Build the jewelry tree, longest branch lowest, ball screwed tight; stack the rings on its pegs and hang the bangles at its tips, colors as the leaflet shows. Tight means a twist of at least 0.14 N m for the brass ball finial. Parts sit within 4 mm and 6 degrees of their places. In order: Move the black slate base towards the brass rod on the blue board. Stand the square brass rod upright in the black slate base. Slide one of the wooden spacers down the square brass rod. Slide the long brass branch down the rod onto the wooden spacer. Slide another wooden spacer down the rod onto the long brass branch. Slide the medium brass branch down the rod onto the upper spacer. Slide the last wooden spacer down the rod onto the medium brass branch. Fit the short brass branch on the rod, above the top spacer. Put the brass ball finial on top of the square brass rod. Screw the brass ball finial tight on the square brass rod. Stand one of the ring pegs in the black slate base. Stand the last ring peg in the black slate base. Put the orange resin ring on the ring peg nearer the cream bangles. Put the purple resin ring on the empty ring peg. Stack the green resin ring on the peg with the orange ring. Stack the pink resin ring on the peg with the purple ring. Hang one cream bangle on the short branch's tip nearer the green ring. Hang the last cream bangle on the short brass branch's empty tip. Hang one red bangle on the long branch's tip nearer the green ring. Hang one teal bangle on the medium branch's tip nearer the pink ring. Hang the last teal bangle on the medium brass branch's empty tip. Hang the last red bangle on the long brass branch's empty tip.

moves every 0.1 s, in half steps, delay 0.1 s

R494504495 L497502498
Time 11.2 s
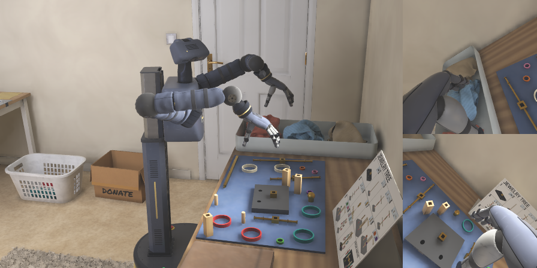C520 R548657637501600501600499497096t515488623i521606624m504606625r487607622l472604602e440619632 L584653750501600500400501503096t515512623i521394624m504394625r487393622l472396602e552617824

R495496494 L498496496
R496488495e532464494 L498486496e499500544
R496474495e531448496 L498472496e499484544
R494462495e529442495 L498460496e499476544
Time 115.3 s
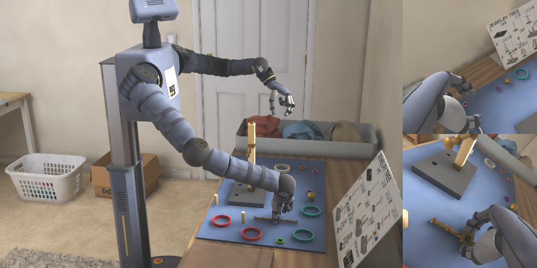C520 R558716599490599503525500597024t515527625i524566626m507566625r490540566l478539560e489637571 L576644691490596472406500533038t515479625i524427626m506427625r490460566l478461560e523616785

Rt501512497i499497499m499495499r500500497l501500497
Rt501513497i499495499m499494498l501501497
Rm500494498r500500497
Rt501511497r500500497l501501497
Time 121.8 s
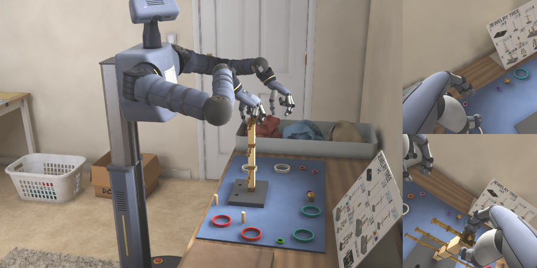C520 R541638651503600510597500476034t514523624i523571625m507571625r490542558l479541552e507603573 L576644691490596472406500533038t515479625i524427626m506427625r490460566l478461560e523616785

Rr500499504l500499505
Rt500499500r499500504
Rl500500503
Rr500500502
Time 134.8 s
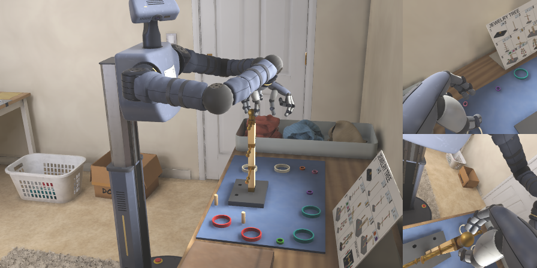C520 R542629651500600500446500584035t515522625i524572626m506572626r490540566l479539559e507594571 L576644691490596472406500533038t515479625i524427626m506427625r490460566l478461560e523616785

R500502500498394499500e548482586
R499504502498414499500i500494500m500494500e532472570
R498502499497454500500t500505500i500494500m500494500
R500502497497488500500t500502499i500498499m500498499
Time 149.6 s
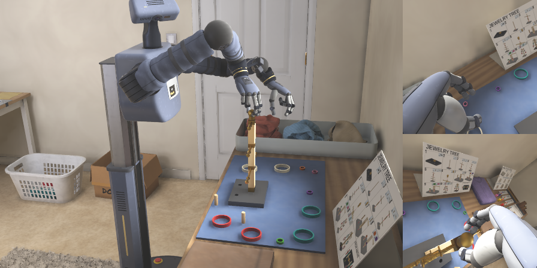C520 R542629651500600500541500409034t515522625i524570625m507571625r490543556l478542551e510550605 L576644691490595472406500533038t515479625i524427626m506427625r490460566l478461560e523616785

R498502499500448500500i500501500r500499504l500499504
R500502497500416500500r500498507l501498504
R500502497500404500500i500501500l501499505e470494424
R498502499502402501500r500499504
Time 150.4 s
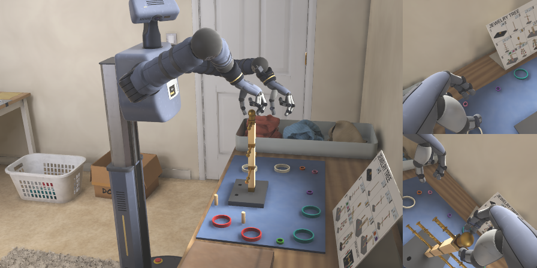C520 R541629651500600499600500506035t515522625i524572625m507571625r490540565l479539559e500553578 L576644691490595472406500533038t515479625i524427626m506427625r490460566l478461560e523616785

R500502497502416501500e459514444
R501502498503426500500
R502500501503430500500
R502502501503432500500
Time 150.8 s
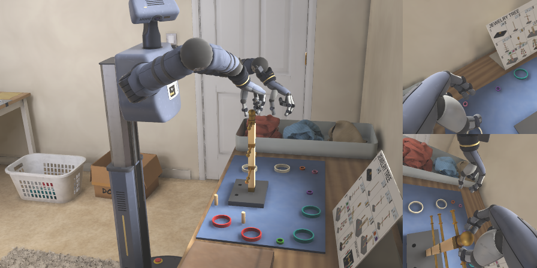C520 R541629651500600499577501564035t515522625i524572625m507571625r490540566l479539559e492558566 L576644691490596472406500533038t515479625i524427626m506427625r490460566l478461560e523616785

R503502500500434500500e509574472
R503504500500430500500e523608477
R501504498500422500500e531610496
R500504497500414500500
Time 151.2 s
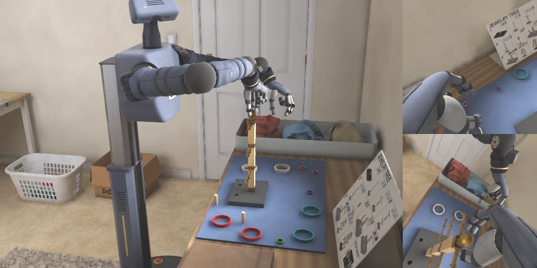C520 R542629651500600500534500594035t515522625i524572625m507571625r490540566l479539559e494574560 L576644691490596472406500533038t515479625i524427626m506427625r490460566l478461560e523616785

R500504500500406500500
R500502503500402500500
R500502503500400500500e556520568
R500502503500400500500
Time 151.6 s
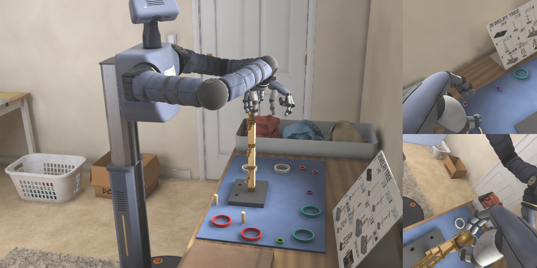C520 R542629651500600500465500594035t515522625i524572625m507571625r490540566l479539559e503589567 L576644691490596472406500533038t515479625i524427626m506427625r490460566l478461560e523616785

R500504500498400499500e551486581
R500504500498400499500t500506500i500495500m500495500
R500500500497400498500e538478582
R499502502496408499500t500506500i500495500m500495500e529468575
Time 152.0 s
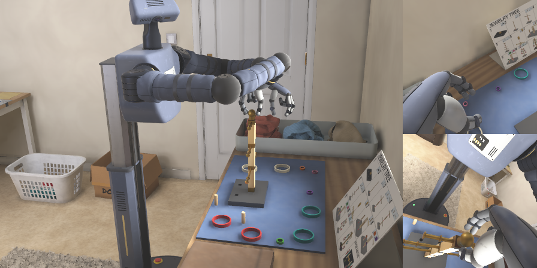C520 R542629651500600502410499543030t515524625i524569625m507569625r490540566l479539559e514589583 L576644691490596472406500533038t515479625i524427626m506427625r490460566l478461560e523616785

R500502500496442499500t500506500i500495500m500495500
Rt500500499i500494500m500499500
R500504497498508499500t500504498i499498499m500499499
R501504496498530499500t500509497i499497498m500497498r500500498l500501498
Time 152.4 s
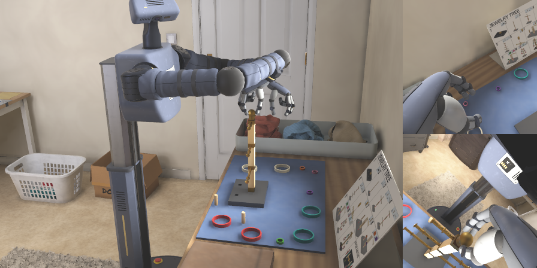C520 R541629652500600500401500511025t515526625i524565626m507566626r490540566l479539559e518586593 L576644691490595472406500533038t515479625i524427626m506427625r490460566l478461560e523616785

R501504498498564499500t501513497m500496498r500500497l501500497
R500502500500594500500t501509498m500497499l501501497e469494429
R498502499501606498500t502509498m499496499r500500497l501501497
R498502499501608498500t502510498i499496499r500500497
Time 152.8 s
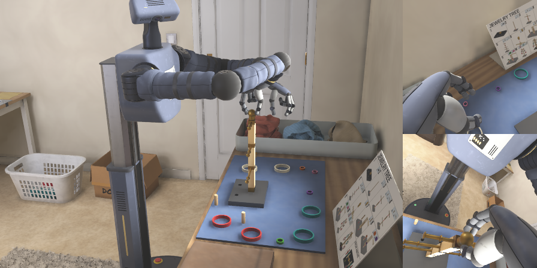C520 R542629651500600499420500560023t514528624i524566625m507566625r490540563l479539556e514586584 L576644691490595472406500533038t515479625i524427626m506427625r490460566l478461560e523616785

R500502497500608500500i499495499m500495498l500500498e443478419
R500502500500608500500t502511497r500500497l500500498
R499502502501602498500m500494498l500500498
R499502502501596498500r500501497l500501498e448448456
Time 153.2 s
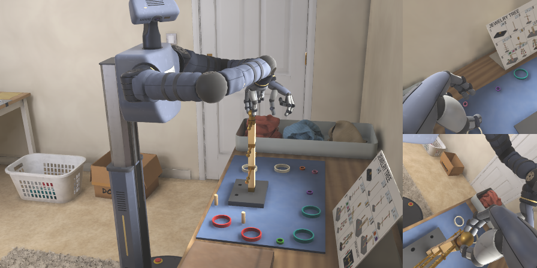C520 R542629651499600499489501599023t514528624i524566625m507566625r490540560l479540554e502583566 L576644691490595472406500533038t515479625i524427626m506427625r490460566l478461560e523616785

R500502500501586498500l500501498
R500502500501578498500
R500502500501574498500t503511498r500501499l500501499
R500502500501570498500e485434514
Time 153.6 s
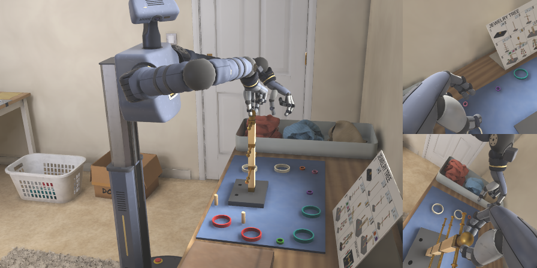C520 R542629651500600500550500586023t514528624i524566625m506566625r490541557l478541552e494572560 L576644691490596472406500533038t515479625i524427626m506427625r490460566l478461560e523616785

R499502502500570500500e494430528
R499502502500570500500t502511497r499501499
R500502500500578500500
R500502500500588500500e528460556
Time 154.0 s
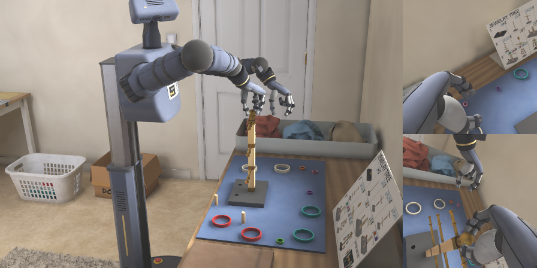C520 R541629651500600500587500549023t515528624i524566625m506566625r490542556l478542551e493559565 L576644691490596472406500533038t515479625i524427626m506427625r490460566l478461560e523616785

R502502501500596500500
R502502501500602500500e541460591
R500502503499606502500
R499502502499610502500e537476603
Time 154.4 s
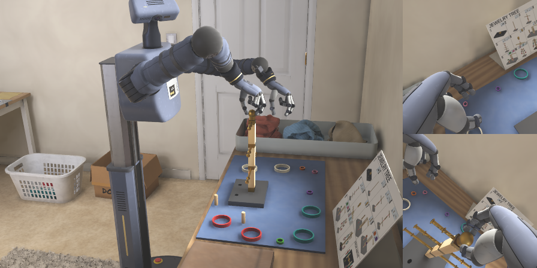C520 R542629651500600501597500478023t515528624i524566625m506566625r490542556l478542551e500552580 L576644691490596472406500533038t515479625i524427626m506427625r490460566l478461560e523616785

R500502500499610502500
R500502500499608502500
R497502500499586502500t501506499i500497499m500497499e520502566
R497502500499544502500t500501500i500499500m500499500
